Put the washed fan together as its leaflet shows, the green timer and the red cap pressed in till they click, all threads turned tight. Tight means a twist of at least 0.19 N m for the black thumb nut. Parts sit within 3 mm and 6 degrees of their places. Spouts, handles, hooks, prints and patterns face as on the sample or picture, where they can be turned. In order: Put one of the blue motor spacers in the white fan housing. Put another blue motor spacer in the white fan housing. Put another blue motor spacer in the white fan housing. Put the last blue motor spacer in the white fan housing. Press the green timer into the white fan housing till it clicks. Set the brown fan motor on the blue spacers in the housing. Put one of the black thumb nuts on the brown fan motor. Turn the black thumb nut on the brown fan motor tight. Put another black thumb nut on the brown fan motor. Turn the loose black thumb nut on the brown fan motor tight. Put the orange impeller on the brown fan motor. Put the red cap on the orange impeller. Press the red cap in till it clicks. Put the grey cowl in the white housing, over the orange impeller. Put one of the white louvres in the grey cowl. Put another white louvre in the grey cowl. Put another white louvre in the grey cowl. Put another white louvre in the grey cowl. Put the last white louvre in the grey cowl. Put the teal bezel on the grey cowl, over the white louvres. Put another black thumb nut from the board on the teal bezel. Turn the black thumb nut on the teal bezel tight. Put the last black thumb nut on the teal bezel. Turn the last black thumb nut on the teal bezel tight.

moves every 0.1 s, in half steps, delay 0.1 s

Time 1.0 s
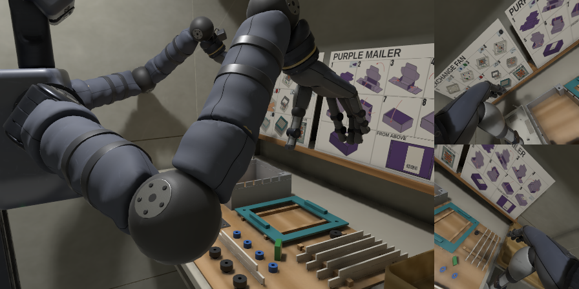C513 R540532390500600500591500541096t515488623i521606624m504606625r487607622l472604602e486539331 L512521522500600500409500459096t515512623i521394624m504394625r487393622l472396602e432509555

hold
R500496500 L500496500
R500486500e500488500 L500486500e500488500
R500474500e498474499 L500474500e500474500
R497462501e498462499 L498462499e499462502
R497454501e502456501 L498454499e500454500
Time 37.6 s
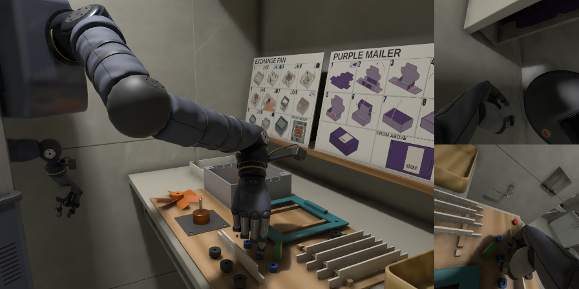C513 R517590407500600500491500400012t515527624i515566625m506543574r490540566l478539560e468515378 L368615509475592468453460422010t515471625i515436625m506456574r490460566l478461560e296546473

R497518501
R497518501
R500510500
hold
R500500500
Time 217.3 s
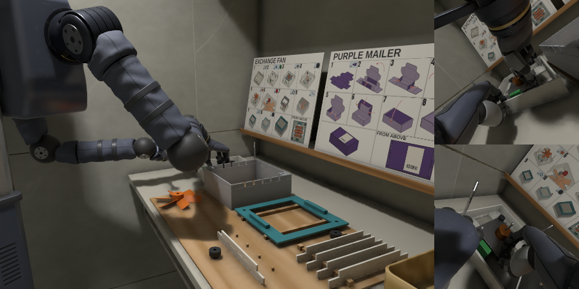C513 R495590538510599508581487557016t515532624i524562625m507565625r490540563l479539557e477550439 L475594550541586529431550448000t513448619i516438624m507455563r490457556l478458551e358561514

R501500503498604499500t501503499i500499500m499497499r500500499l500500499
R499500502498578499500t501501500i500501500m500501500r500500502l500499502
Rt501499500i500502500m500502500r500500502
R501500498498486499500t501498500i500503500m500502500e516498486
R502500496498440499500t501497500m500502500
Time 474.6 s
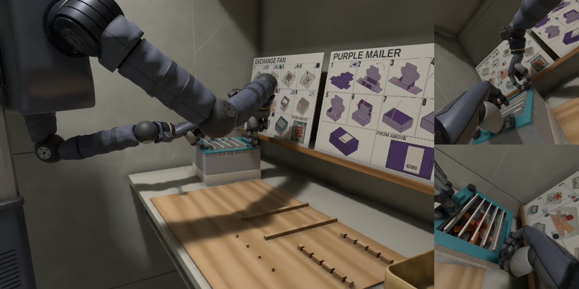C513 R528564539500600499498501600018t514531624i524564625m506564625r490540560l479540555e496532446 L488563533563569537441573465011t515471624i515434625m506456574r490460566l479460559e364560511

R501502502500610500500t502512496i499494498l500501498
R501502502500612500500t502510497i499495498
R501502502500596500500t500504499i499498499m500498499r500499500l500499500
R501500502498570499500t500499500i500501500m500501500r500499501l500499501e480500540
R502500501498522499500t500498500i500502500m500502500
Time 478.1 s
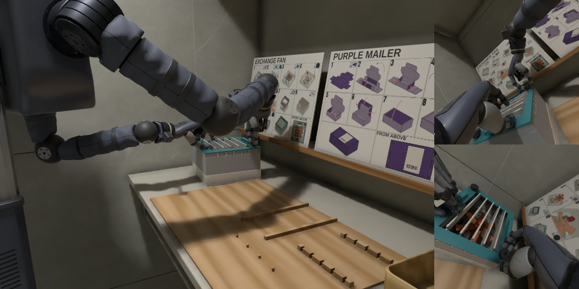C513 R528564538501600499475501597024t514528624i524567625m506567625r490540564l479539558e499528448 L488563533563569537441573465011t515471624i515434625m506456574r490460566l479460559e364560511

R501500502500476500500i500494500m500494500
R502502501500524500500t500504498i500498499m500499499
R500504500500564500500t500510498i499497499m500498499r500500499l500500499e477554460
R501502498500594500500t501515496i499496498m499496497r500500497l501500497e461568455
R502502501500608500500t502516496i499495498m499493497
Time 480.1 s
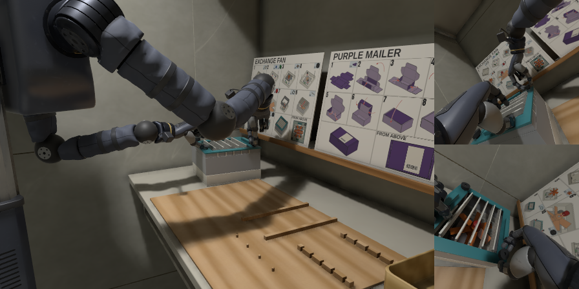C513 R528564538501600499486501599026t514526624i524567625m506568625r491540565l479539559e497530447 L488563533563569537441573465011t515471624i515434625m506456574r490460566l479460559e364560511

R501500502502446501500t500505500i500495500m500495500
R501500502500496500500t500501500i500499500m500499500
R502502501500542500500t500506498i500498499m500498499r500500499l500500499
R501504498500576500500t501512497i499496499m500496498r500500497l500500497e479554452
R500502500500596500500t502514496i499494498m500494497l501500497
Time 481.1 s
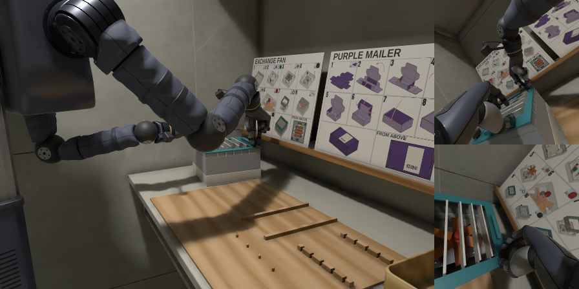C513 R528564538500600500554500584017t514531624i524563625m506564625r490540561l479540555e489539446 L488563533563569537441573465011t515471624i515434625m506456574r490460566l479460559e364560511

R501500502500572500500t500499500i500501500m500501500r500500502l500500502e475500541
R501500502498526499500t500498500i500502500m500502500l500500502
R502500501498476499500t500497500i500503500m500503500 Lt498518502
R502502499498432499500i500503500m500503500
R502502499499402502500m500502500
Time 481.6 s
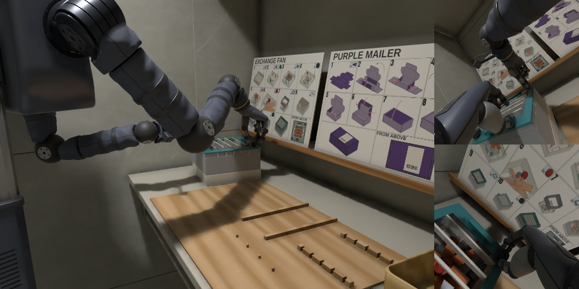C513 R528564539500600500584500554022t514528624i524565625m507566626r490540563l478539556e484541452 L488563533563569536441573465011t515471624i515434625m506456574r490460566l479460559e364560511

R504502499499390502500t500499500r500500501l501500501
R504500501500390500500t501499500r500500502
R503500503501394502500l500500502
R503502503501394502500r500500502l500500502
R503502503501400502500t500505500i500495500m500494500l500500502 Lt499518503
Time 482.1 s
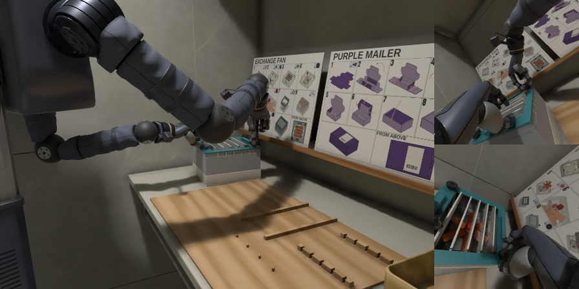C513 R528564538501600499503501600026t515527624i524567625m507568626r490540564l479539558e497532445 L488563533563569537441573465011t515471624i515434625m506456574r490460566l479460559e364560511

R501500502501422502500
R501500502502448501500t500505500i500495500m500494500
R502500501500474500500t500499500i500497500m500499499
Rt500505498i499498499m500497498 Lt498519501
R502502501t500510497i499496499m499495498r500501498l500500498
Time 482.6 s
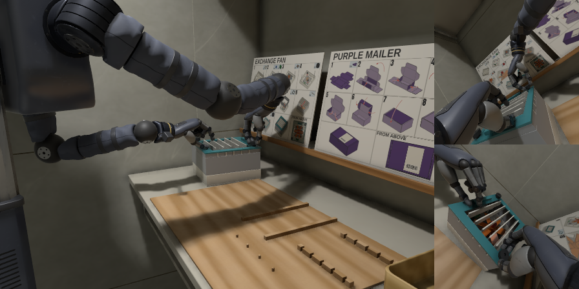C513 R528564539500600500444500583019t516529625i524563626m507564626r490540566l479539560e501521456 L488563533563569536441573465010t515470625i515434625m506456574r490460566l479460559e364560510

Rt500514496i499494498m499493497r500500497l501500497
Lt498520501
R502502501500502500500i499494498m500493497r500500497l501501497
R502502501500518500500r500500497
R504502501500542500500m500493498l500500498
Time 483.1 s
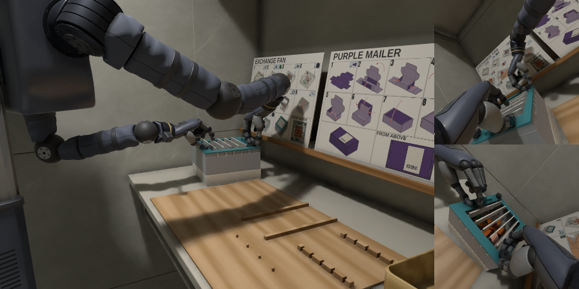C513 R528564539500600500445500584017t515531624i524562625m506564625r490540562l479540556e501521456 L488563533563569536441573465010t515471624i515434625m506456574r490460566l479460559e364560511

R502502501500572500500r500500497l500500498e476556455
R502502501500596500500e461568455
R502502501500608500500r500501497l500501498 Lt498520501
R501502502500610500500
R501504502500612500500
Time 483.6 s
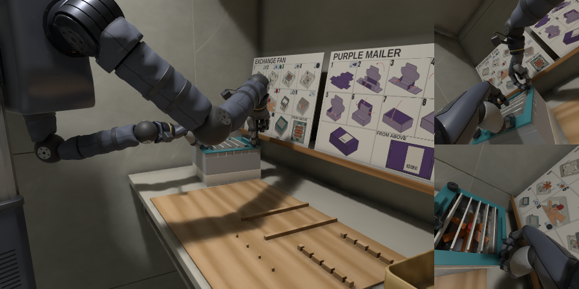C513 R528564539500600500522500598017t515531624i524562625m506564626r490540558l479540553e494534446 L488563533563569537441573465011t515471624i515434625m506456574r490460566l479460559e364560510

R502504501500616500500t501511497r500501499l500500499 Lt498520502
R502502501500602500500t500505499i499498500m500496499 Lt498520502
R502502501498576499500t500499500i500501500m500501500r500500501l500500501
R502502501498530499500t500498500i500502500m500502500r500499501l500500501
R502502499498482499500t500497500i500503500m500503500e517496486
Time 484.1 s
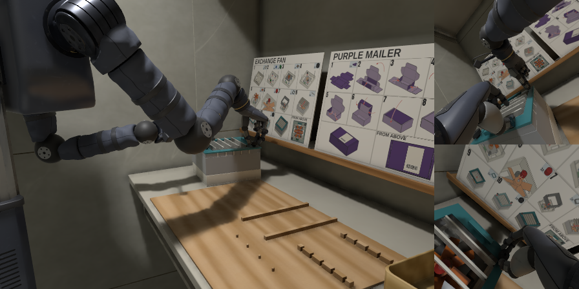C513 R527564539500600501589500547019t514530624i524563626m507565626r490541558l478541552e482542454 L488563533563569536441573465011t515471624i515434625m506456574r490460566l479460559e364560510

R504502499498438499500t500497500i500503500m500503500
R504500499499404502500
R502500501499388502500i500502500r500500501l501500501
R502500501500390500500r500500502l500500502
R503500503502392501500
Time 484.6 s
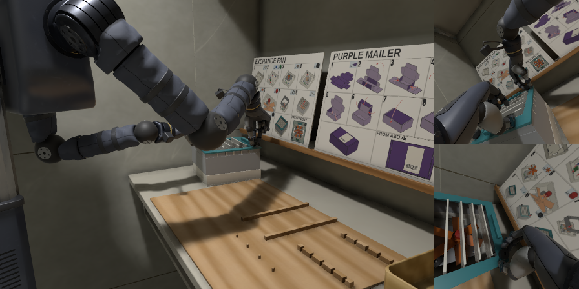C513 R528564538500600499534501594026t514527624i524567626m507569626r490540559l478541553e491537445 L489563533563569537441573465011t515471623i515434625m506456574r490460566l479460559e364560511

R503500503501392502500m500500499r500500504
R503500503501400502500t501505500i500494500m500493499r500500506l501499505
R503498503504420501500m500494499
R501498502502450501500i500494500m500495500l501499504 Lt499519503
R500500500500498500500t500499500i499498500m500499500 Lt498519503
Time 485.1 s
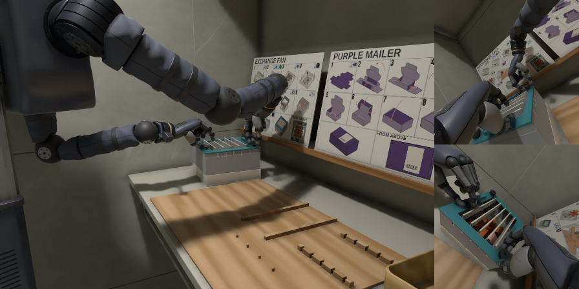C513 R528564539500600500450500587019t515529624i524564626m507565626r490540565l479539559e500524453 L488563533563569537441573465011t515471624i515434625m506456574r490460566l479460559e364560511

R502502501500546500500t500505499i499497499m500498499
R502504499500580500500t500511497i499496498m500496498r500500497l500500497e475556451
R502502499500598500500t501512497i499495498m499494498
R502502501500604500500t501508498l501500497 Lt498520501
R501502502500606500500t501509497i499494498m499493497r500500497l501501498e459546492
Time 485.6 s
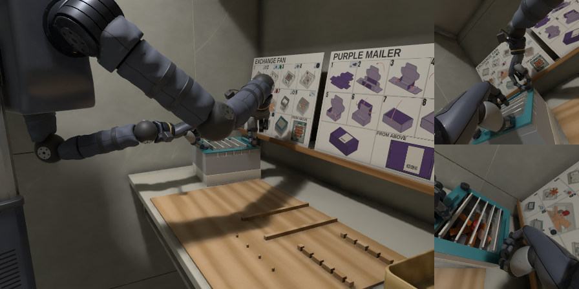C513 R528564538500600499507501600017t515532624i524563625m506565626r491540563l479539557e496532446 L488563533563569537441573465011t515471625i515434625m506456574r490460566l479460559e364560511

R501502502500610500500t501510497m500492497l501501498
R501502502500614500500t501509497m500494497l500500498
R502502501500596500500t500504499i500498499m500498499r500500501l500499500
R502500501500568500500t500499500i500501500m500501500l500499501e478500537 Lt498521501
R504500501498520499500t500498500i500502500m500502500
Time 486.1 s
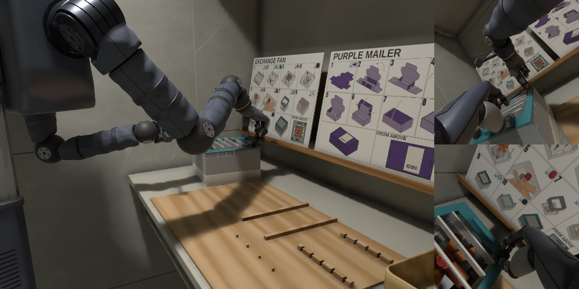C513 R527564539500600501585500552018t515531624i524563625m506565625r491540561l479539555e484541452 L488563533563569536441573465011t515471624i515434625m506456574r490460566l479460559e364560511

R504500501498472499500t500497500i499503500m500503500l500500501
R502500499498430499500t500497500i500503500
R502502499500400500500
R502502501499390502500i500502500r500500501
R504500501501390502500r500500502l500500502
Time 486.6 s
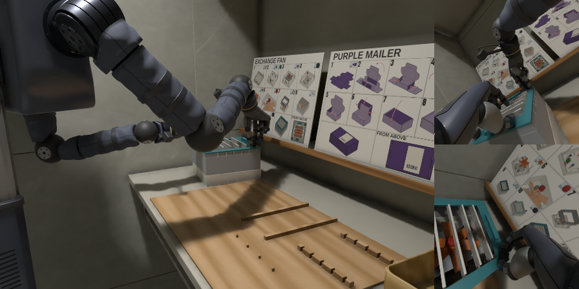C513 R528564538500600499549501587025t515527624i524567625m506569625r491540562l479539556e489539446 L488563533563569537441573465011t515471624i515434625m506456574r490460566l479460559e364560511

R504500501502392501500
R503500503502394501500r499500502
R501500502501404502500t500504500i500496500m500495500r499500502l500500502
R501500502501424502500
R501500502502460501500i500496500m500495500r500500501
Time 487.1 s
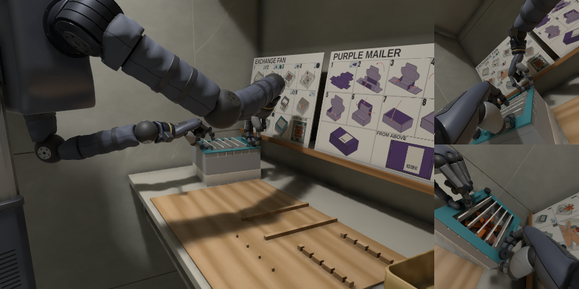C513 R528564538500600500458500591023t515528624i524566625m506567625r490540565l479539559e500525451 L489563533563569537441573465011t515471624i515434625m506456574r490460566l479460559e364560510

R501500502500508500500t500503500i500495500m500500499 Lt498520502
R500502500500552500500t500499500i500495500e486542464
R500504500500584500500t501501500i500499500m500498500e468564453
R502504501500600500500t502506499i499498499m500495500r500500499l500500499
R504502501500606500500t502511497i499497498m500493498r500500497l501500497e460552473
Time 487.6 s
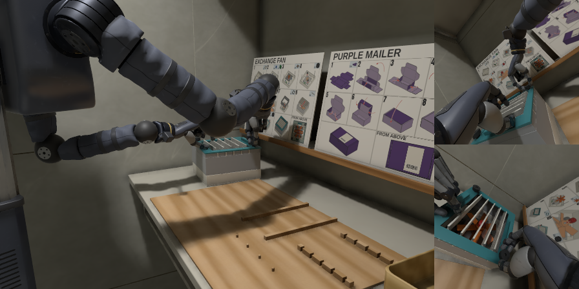C513 R528564538500600500491500600020t514529624i524563626m506565625r490540566l479539559e497530448 L488563533563569537441573465011t515471624i515434625m506456574r490460566l479460559e364560511

R502502501500608500500t501513496i498494498m500493497
R502502501500610500500r500500497
R501502502500610500500t500508498i499495499m500495498l500500499
R501500502498592499500t500502500i500498500m500498500r500500501l500500501
R502500501498560499500t500499500i500501500m500501500e481500534
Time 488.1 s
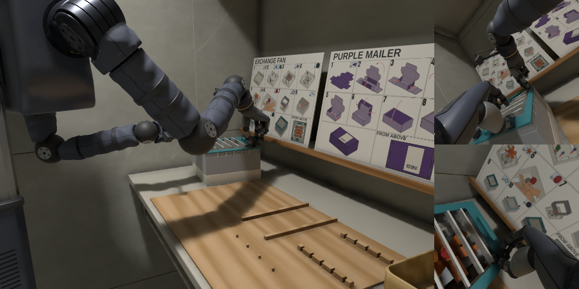C513 R527564539499600501580500560017t515531624i524564625m506564625r490540562l479539556e485541450 L488563533563569537441573465011t515471624i515434625m506456574r490460566l479460559e364560511

R504500501499510498500t501498500i500502500m500502500
R504500499498464499500t501497500i500503500m500503500
R502502499499422502500
R502502501499396502500
R504500501500390500500t500499500m500501500r500500501l500500501
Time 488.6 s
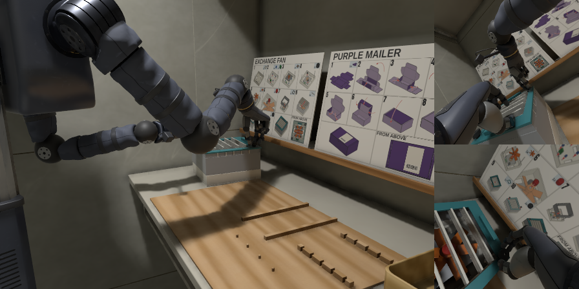C513 R528564538500600499563501578024t516528624i524567626m506568626r490540564l479539558e487540449 L488563533563569537441573465011t515471624i515434625m506456574r490460566l479460559e364560511

R504500501502390501500t499499500
R504500501501392502500t499498500r500500502l500500502
R504500501501394502500t499500500i499498499m500498499
R503500503502408501500t500504500i499493499m500494499
R501500504502428501500i499494500m500494500
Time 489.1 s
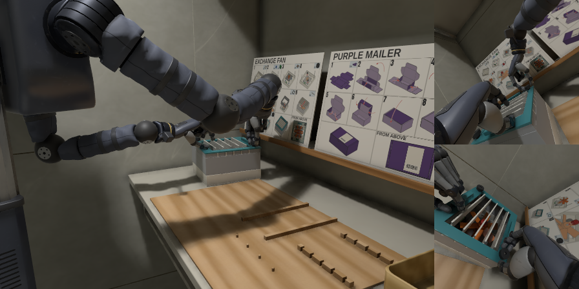C513 R528564538500600499468501595025t515527624i524566625m506567625r490540566l478539560e499528449 L488563533563569537441573465011t515471624i515434625m506456574r490460566l479460559e364560511

R501500502502470501500t500504500i500501500
R502502501501518502500t500499500i500499500m500501500
R501502498500562500500t500506499i500497499m500499499r500500499l500500499e481548459
R500502500498592499500t501510498i499494499m500496498r500500497l501500497e464566454
R500502500500606500500t501507498m500496498
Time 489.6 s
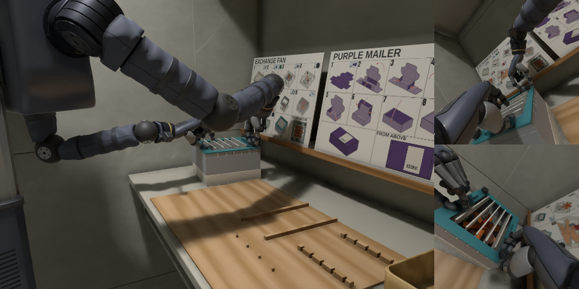C513 R528564538500600499477501597019t515530624i524564626m506565625r490540566l478539559e499527451 L489563533563569537441573465011t515471624i515434625m506456574r490460566l479460559e364560511

R501502502500610500500t501507498m500495498r500500497
R501502502500612500500t502509497i499494498m500494497r500500497l501500497e450544508
R501502502500616500500t502510497m500493498
R501502502500606500500t501506499i500497499m500497499r500500499l500500499e455520545
R501500502499580498500t500501500i500500501m499500500r500500502l500500501
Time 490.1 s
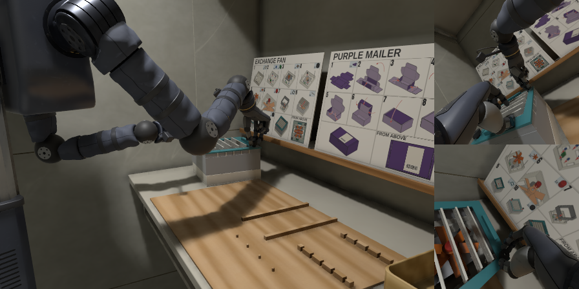C513 R528565539499600500573500568018t515531624i524563625m507564625r490540561l479539555e486541449 L488563533563569537441573465011t515471624i515434625m506456574r490460566l479460559e364560511

R502500501498542499500t500498500i500502500m500502500r500500502
R502500501498492499500t500497500i499503500m500503500l500500502
R504502501498446499500t500497500i500503500m500503500l500500501
R504502499499410502500i500502500m500502500e549482448
R502500499499392502500i500502500r500500501l500500501
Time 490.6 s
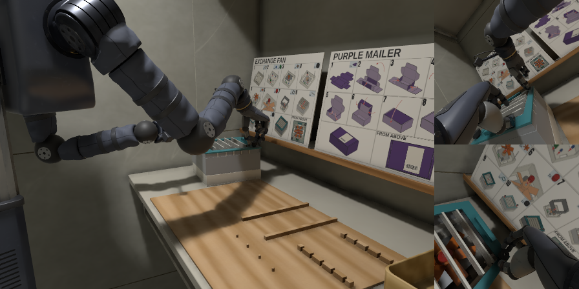C513 R528564539500600499572500569025t514527624i524567626m506568625r490540563l479539557e484541451 L488563533563569536441573465011t515471624i515434625m506456574r490460566l479460559e364560511

R504500499500388500500r500500502l500500502
R504502501502390501500t501499500
R503500503501394502500r500500502
R503500503501398502500t501504500i500495500m500496500l500500501
R501500502501414502500i500494500m500495500
